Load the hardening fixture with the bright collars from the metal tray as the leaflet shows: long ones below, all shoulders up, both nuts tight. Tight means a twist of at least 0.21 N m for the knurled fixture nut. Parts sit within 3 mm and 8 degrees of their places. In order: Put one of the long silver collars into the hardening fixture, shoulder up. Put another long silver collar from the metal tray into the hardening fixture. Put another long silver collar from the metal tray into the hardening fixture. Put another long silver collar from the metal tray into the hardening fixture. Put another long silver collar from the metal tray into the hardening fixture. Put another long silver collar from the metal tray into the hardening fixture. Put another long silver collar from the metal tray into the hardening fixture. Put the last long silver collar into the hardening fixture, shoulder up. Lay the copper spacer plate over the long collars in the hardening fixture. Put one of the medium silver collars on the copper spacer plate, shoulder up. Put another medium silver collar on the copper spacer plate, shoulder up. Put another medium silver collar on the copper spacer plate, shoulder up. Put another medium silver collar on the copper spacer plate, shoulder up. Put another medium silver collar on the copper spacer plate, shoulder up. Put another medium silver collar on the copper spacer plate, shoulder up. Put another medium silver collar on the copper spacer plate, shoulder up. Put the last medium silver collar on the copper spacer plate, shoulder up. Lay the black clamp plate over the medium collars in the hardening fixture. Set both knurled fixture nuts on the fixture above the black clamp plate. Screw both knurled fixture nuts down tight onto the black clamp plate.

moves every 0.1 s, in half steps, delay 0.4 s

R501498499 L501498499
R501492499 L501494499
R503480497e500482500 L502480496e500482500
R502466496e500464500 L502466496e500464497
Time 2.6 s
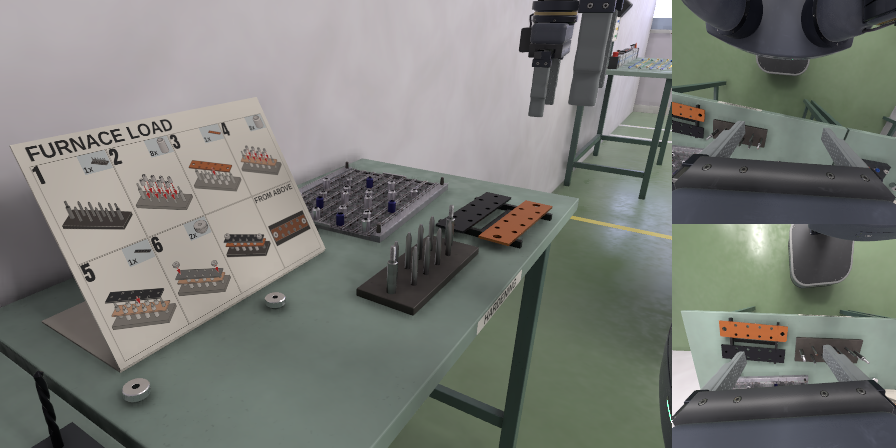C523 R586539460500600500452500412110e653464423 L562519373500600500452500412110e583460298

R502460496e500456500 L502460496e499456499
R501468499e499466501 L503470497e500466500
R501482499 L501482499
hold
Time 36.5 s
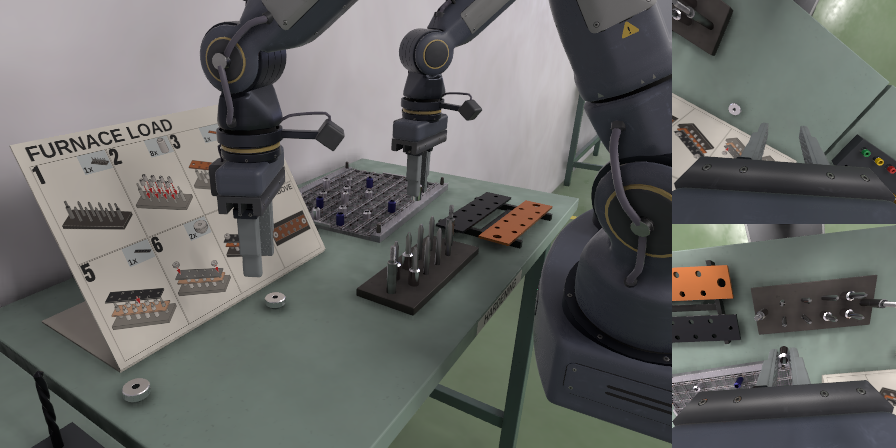C523 R537575459500600501440500420016e596467477 L479570385500600500487500401044e536461364

R505520452
R502520480
R501514496
R501508499
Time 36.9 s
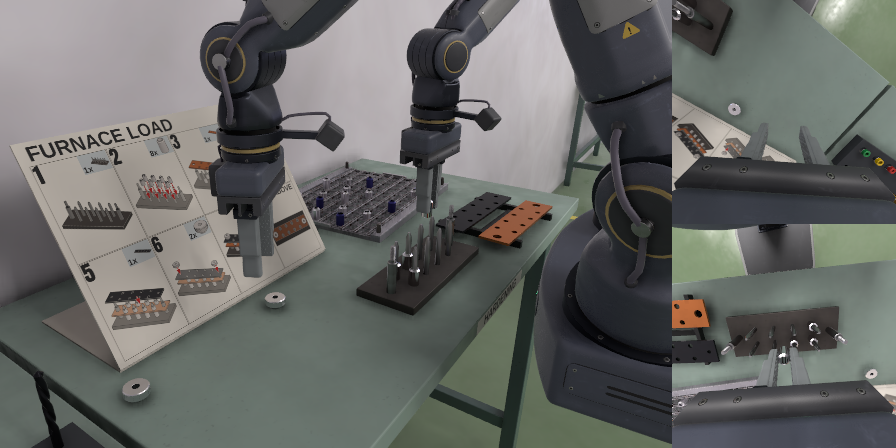C523 R538575436500600500440500420016e589465467 L479570385500600500487500401044e536461364

hold
hold
hold
hold
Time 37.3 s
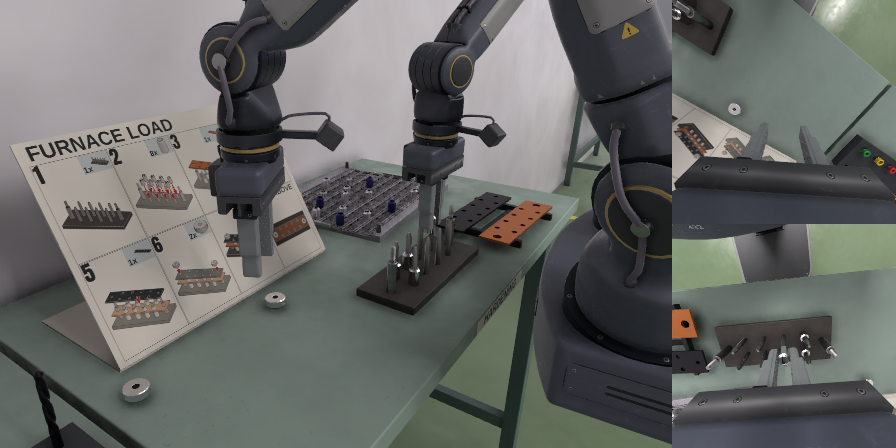C523 R538579434500600500440500420016e586467465 L479570385500600500487500401044e536461364

hold
R503500503
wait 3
R501508501
R500520503
R501530501
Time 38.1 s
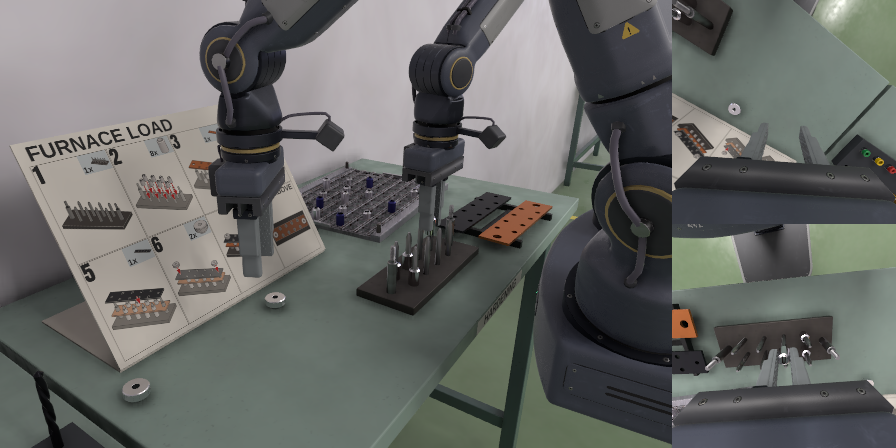C523 R538579434500600500441500420016e586467466 L479570385500600500487500401044e536461364

R503534500
R503548500
R503562500
R501556501
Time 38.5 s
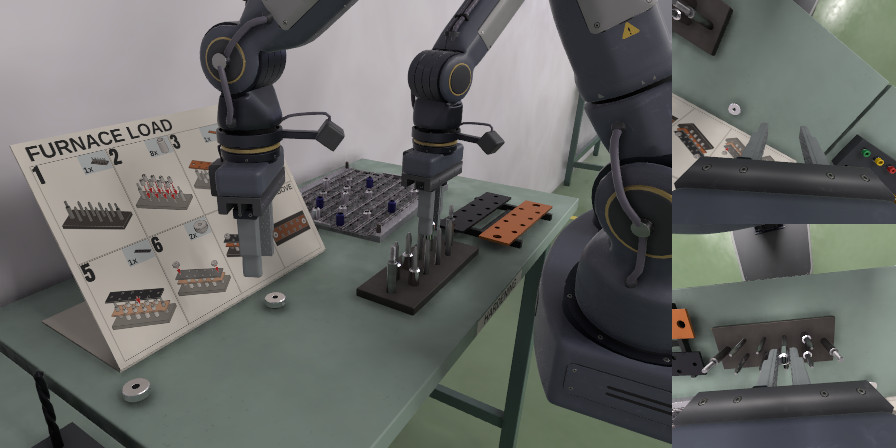C523 R538582434500600500441500420016e585467465 L479570385500600500487500401044e536461364

R501538501500498500510
R503518500500498500509
R503506500
hold
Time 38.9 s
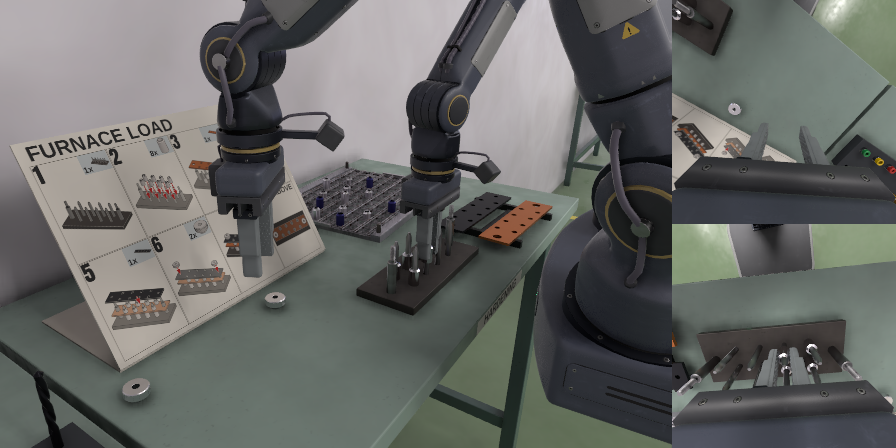C523 R538593434500600500440500420016e578472464 L479570385500600500487500401044e536461364

hold
hold
hold
hold
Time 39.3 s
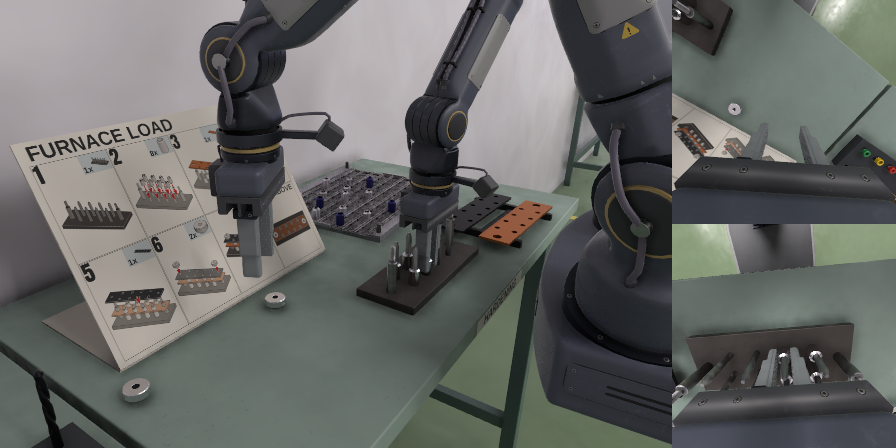C523 R538597434500600500441500419025e574475463 L479570385500600500487500401044e536461364

R501474501
R501446501
R501416501
R499402507500502500500e563464524
R479418533499510499500
R457448562496516496500
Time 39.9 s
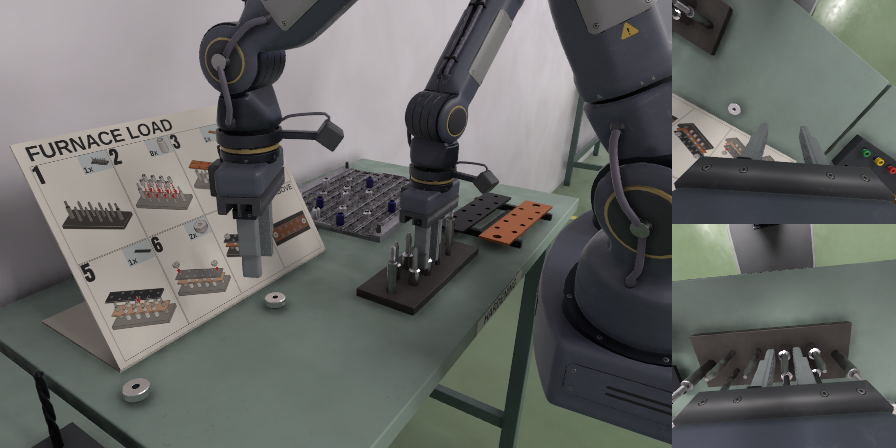C523 R538593434500600500441500419025e575474463 L479570385500600500487500401044e536461364

R441482582494520494500
R438504588494520492500
R438512588494522492500
R435512590494522494500
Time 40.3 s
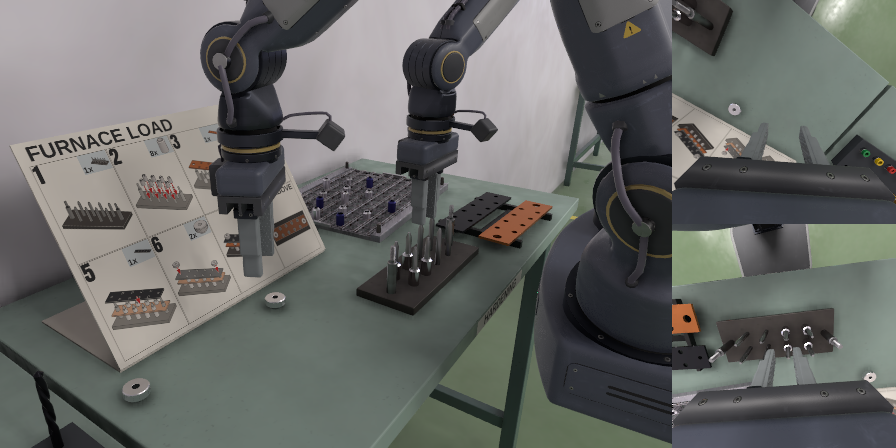C523 R535576439500600499438500422025e587467467 L479570385500600500487500401044e536461364

R437512589494522497500
R438512588494522497500
R437512589493522496500
R435512588493522496500e455574529
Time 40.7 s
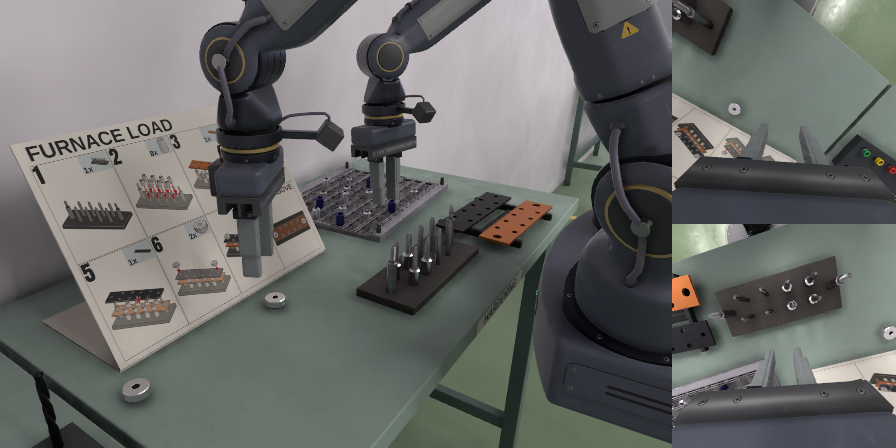C523 R521576457506600494426500432025e583473475 L479570385500600500487500401044e536461364

R435514588493522496500e452584526
R437518586494522497500
R446532573494518497500
R459544555496514499500
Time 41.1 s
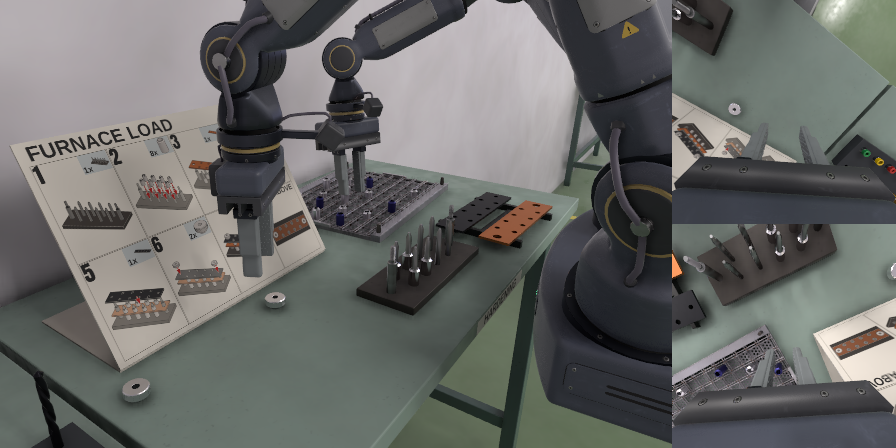C523 R508579476508599487417499445025e575484481 L479570385500600500487500401044e536461364

R475544534
R490530513501504501500
R500518503
R500508500
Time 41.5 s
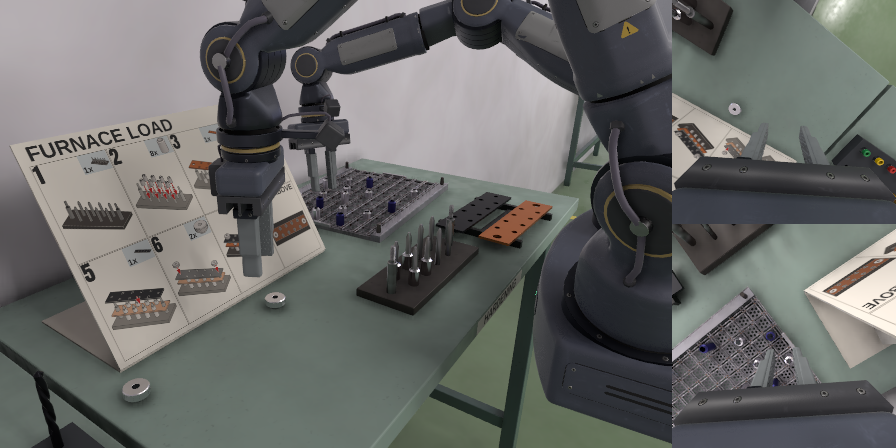C523 R495585493509598481410500457025e565503485 L479570385500600500487500401044e536461364

hold
R501500499
hold
hold
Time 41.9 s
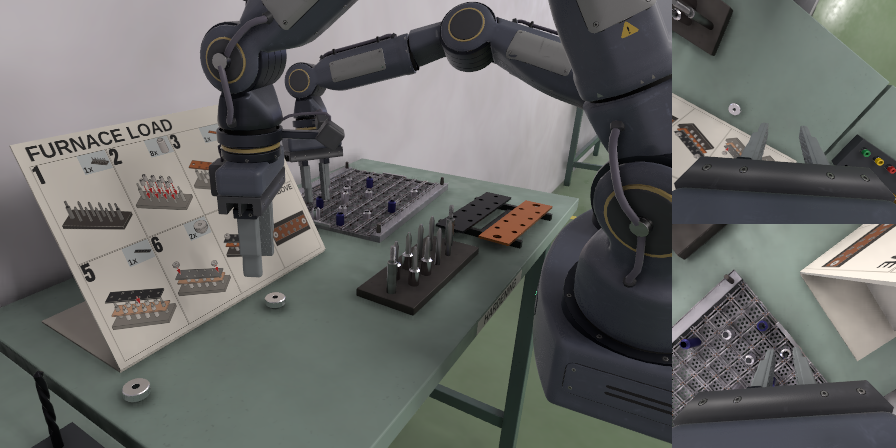C523 R493591496508598481408500460025e561513485 L479570385500600500487500401044e536461364

R501512499
R500526497
R500534497499500499500
R501530499
R504518499
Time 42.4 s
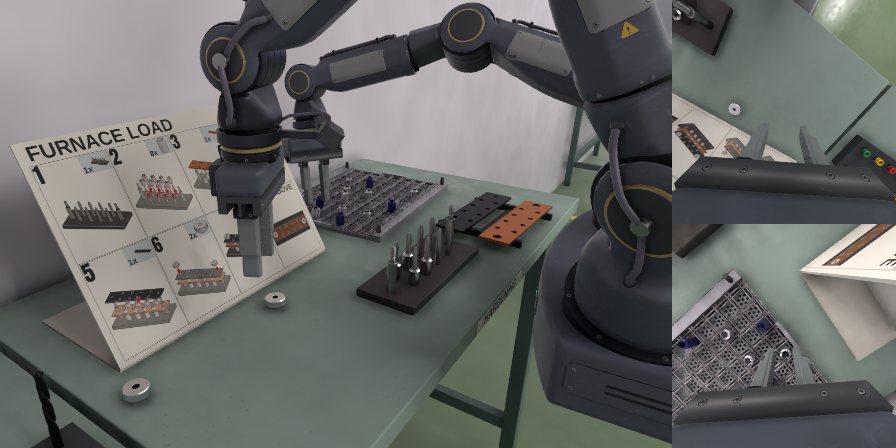C523 R493591496508598481408500460025e561513485 L479570385500600500487500401044e536461364

hold
hold
R501498499500498500475
R501500499
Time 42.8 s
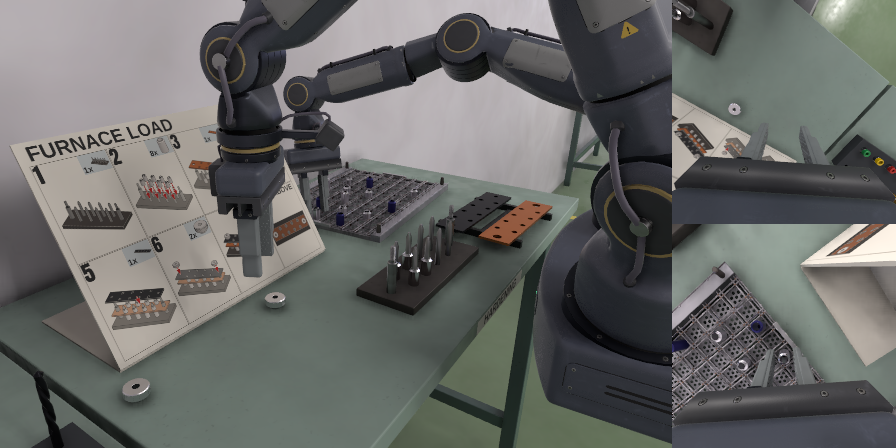C523 R492598495509598480408500460025e559517485 L479570385500600500487500401044e536461364

hold
hold
hold
hold
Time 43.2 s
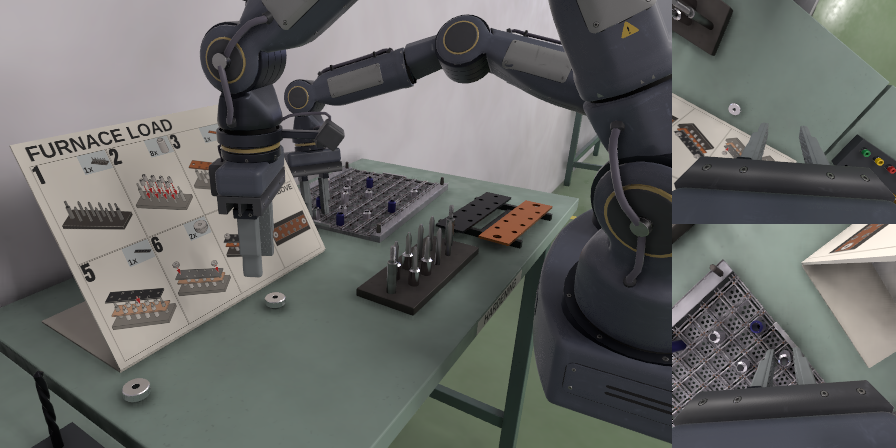C523 R492598496509598481409500459025e559518485 L479570385500600500487500401044e536461364

hold
hold
hold
hold
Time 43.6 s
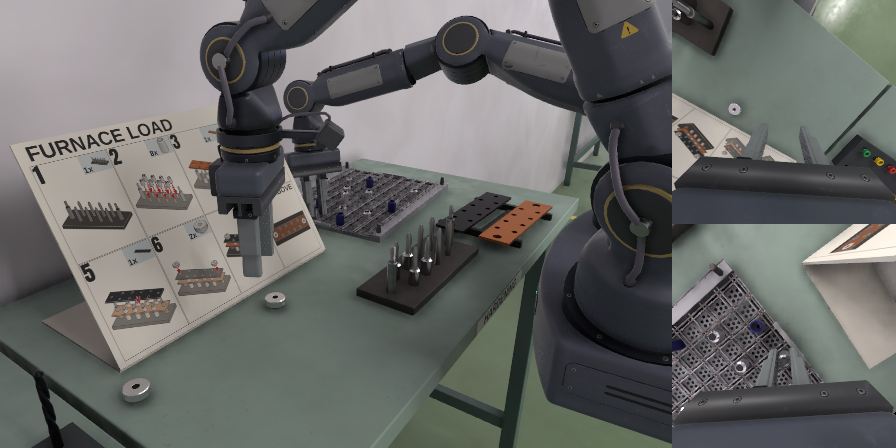C523 R492599495509598481409500459016e559518485 L479570385500600500487500401044e536461364

R503498497
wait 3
R503476500
R506452497
R515426487501498501500
R528418474500492500500
R546428455500486500500
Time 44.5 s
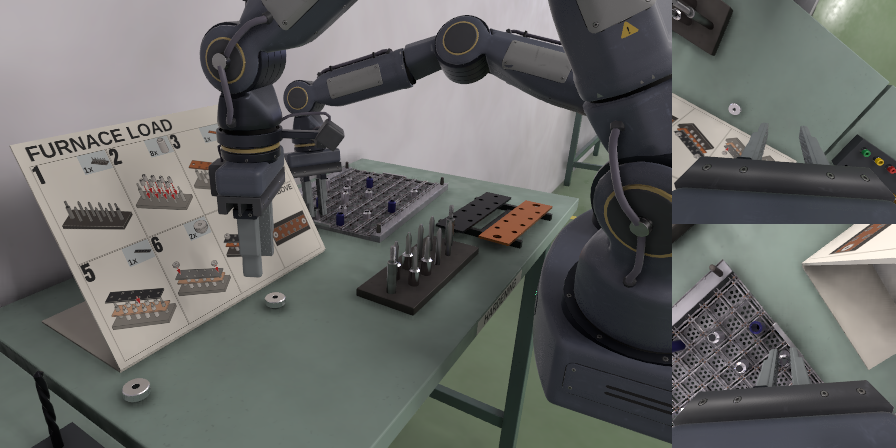C523 R493597495509598481409500459016e559517485 L479570385500600500487500401044e536461364

R561454437500482500500
R571472426500478500500e550426500
R573480424499476499500e547438500
R575484425499476499500
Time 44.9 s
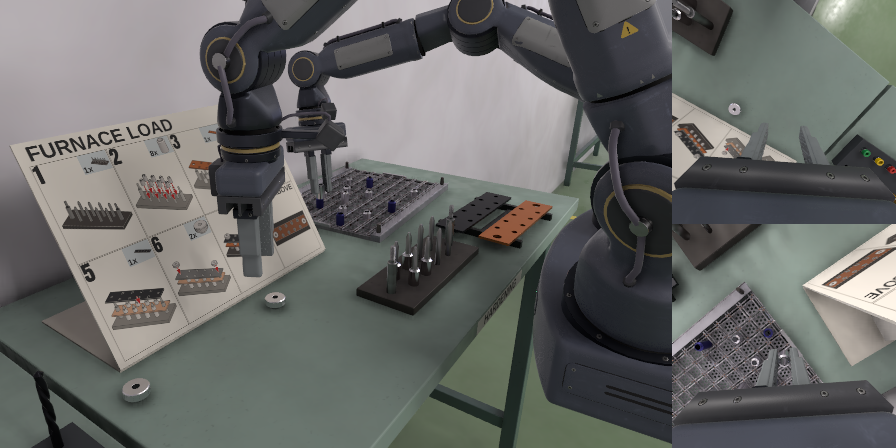C523 R496583492509598481410500456016e563506485 L479570385500600500487500401044e536461364

R573484424500476500500
R576484424500476500500
R572484425499478499500
R573484424499478499500
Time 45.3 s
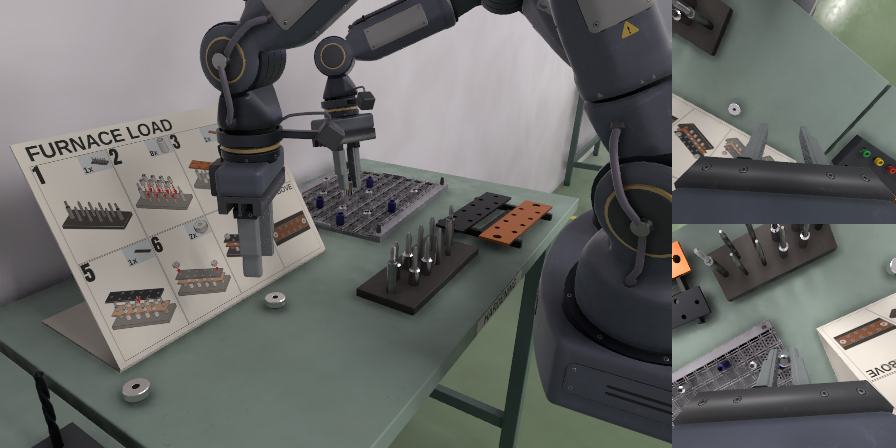C523 R511578476512598483419500442016e574489485 L479570385500600500487500401044e536461364

R572486425500476500500
R564500436500480500500
R551512447500484500500
R532520467499490499500
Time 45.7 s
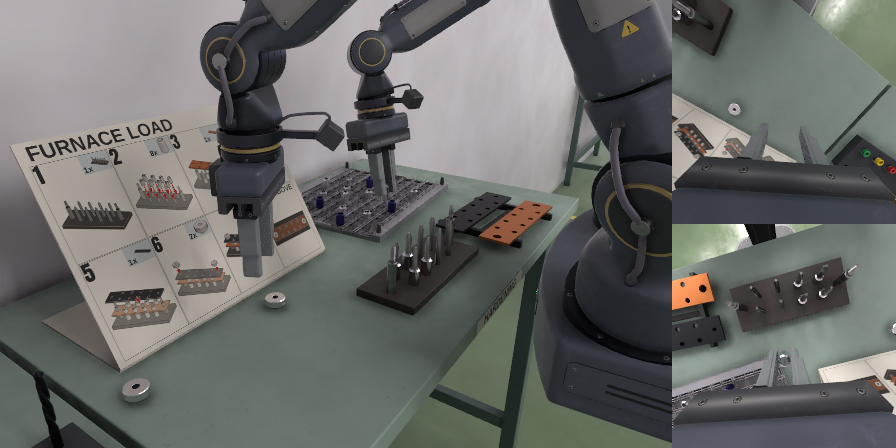C523 R528574458515598486431500428016e584475480 L479570385500600500487500401044e536461364

R515518487
R506514497500498500500e493510507
R503508500
hold
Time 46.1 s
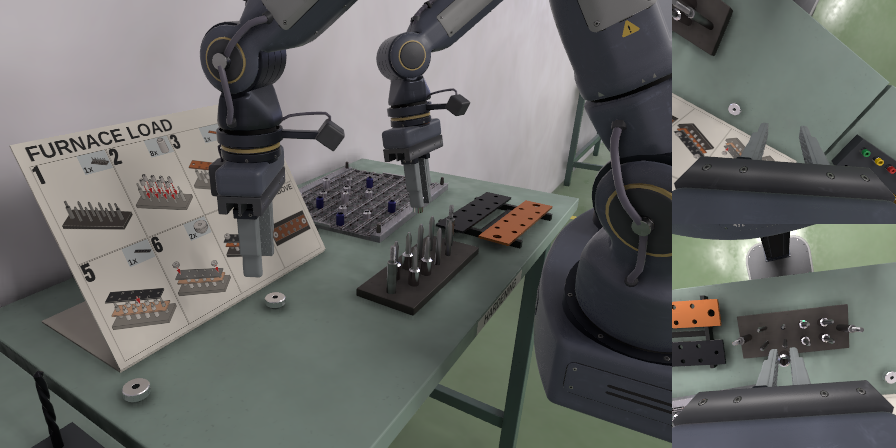C523 R538576447516598488440500420016e587471477 L479570385500600500487500401044e536461364

hold
hold
hold
hold
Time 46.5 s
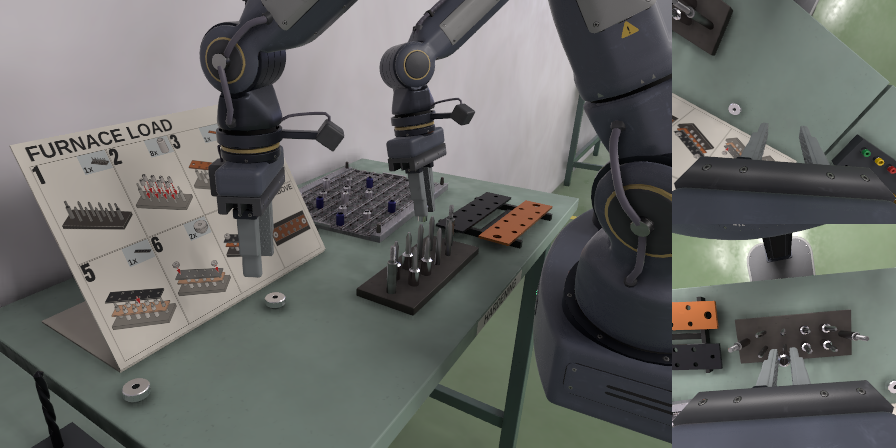C523 R539579447516598488441500419016e586473478 L479570385500600500487500401044e536461364

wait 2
R499510501
R499520501
R499528501
R501532501
R500548500
R500560500
R500556500
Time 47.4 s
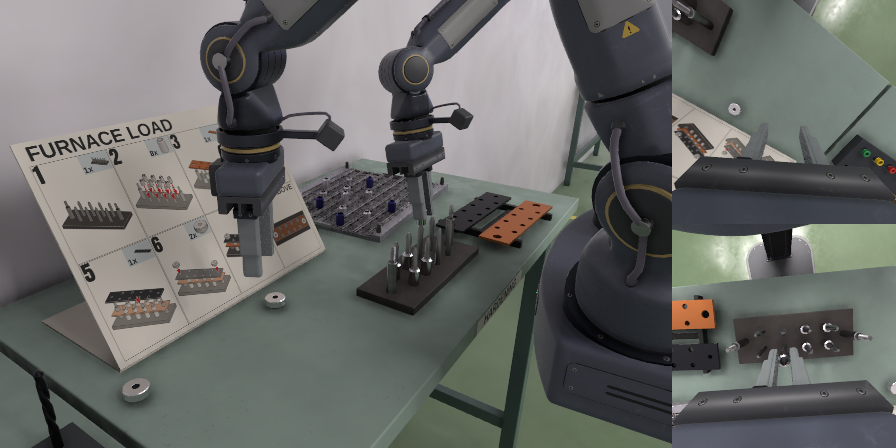C523 R538581447516598488441500419016e585474478 L479570385500600500487500401044e536461364

R500538500500502500510
R501518501501500501509
R501506501
hold
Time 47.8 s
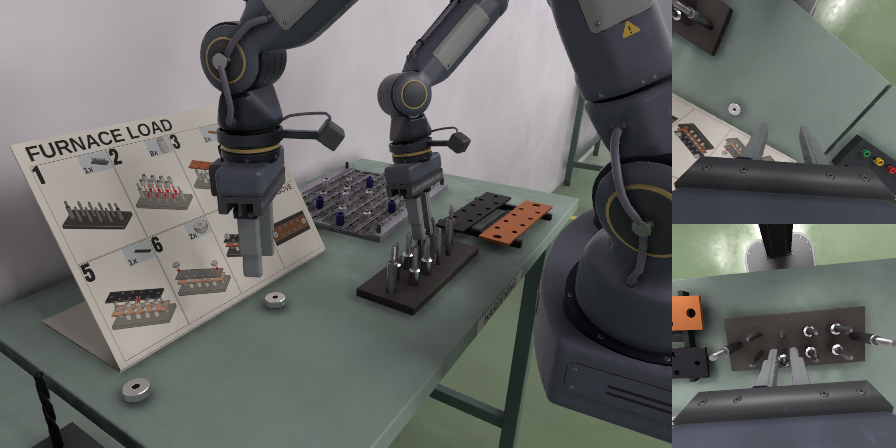C523 R538593447517598488441500419016e577480478 L479570385500600500487500401044e536461364

R501500499
hold
hold
hold
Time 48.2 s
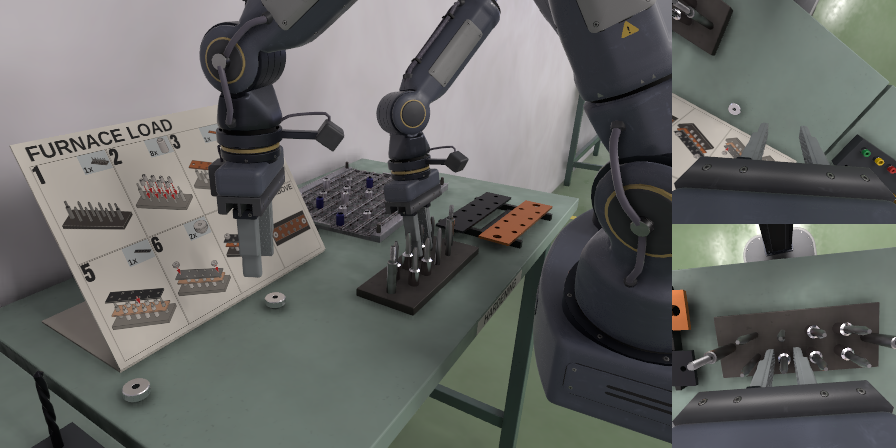C523 R538596447516598488441500419026e576481478 L479570385500600500487500401044e536461364

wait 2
R503472500
R503444500
R501416501
R499402510
R484420543500500503500e544478515
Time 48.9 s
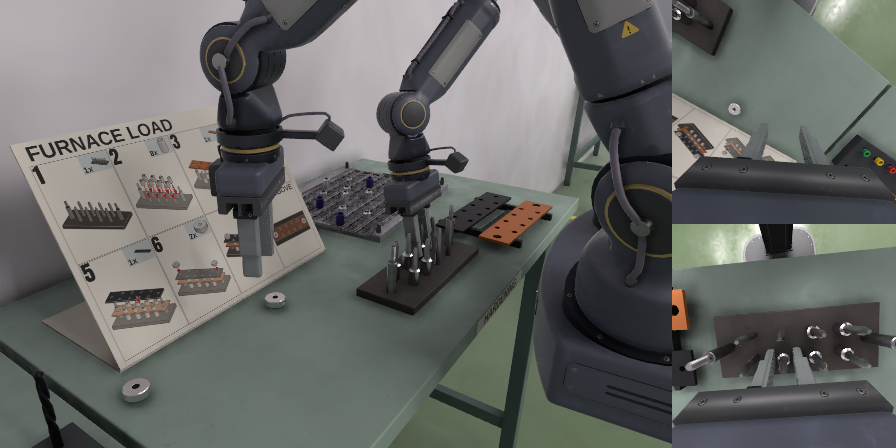C523 R538597447516598488441500419025e576481478 L479570385500600500487500401044e536461364

R470454577501502504500e527500526
R462486597504502504500e508514530
R460504605506500506500
R458514607507500507500
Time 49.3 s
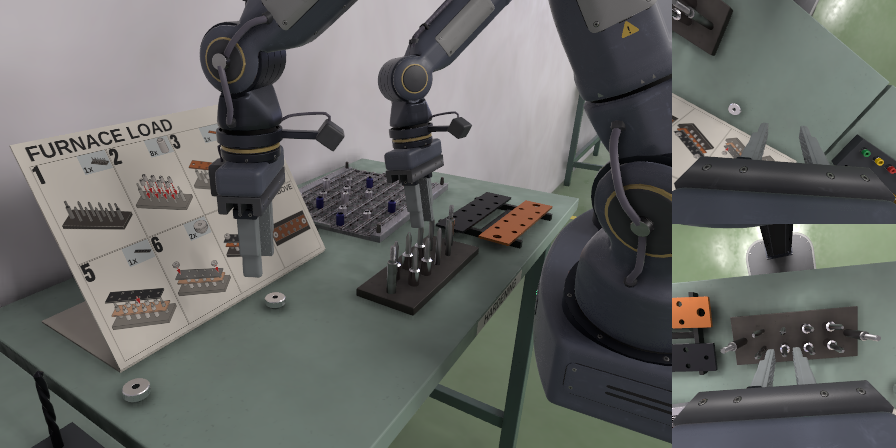C523 R537578449516598488441500419025e587472478 L479570385500600500487500401044e536461364

R458516607506500508500
R458514607506500508500
R460514605504500507500
R461514604504500507500
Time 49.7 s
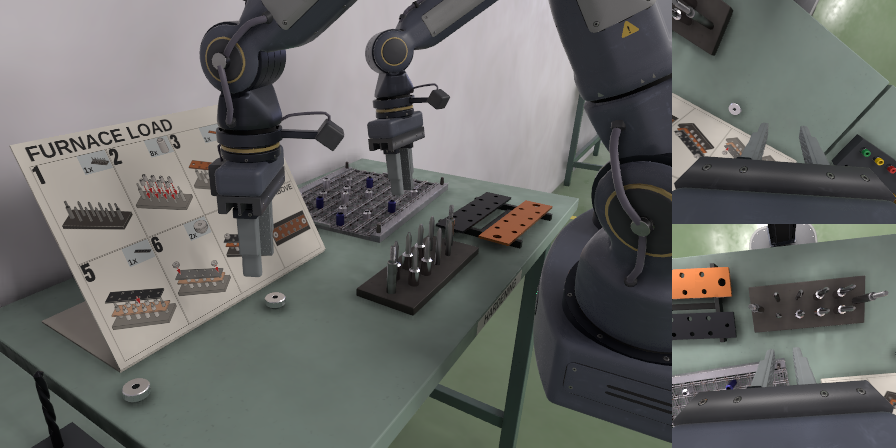C523 R530575466513599490441500420025e588475483 L479570385500600500487500401044e536461364

R458514607506500508500
R458514607507500507500
R460516603507500507500
R465532588504500507500
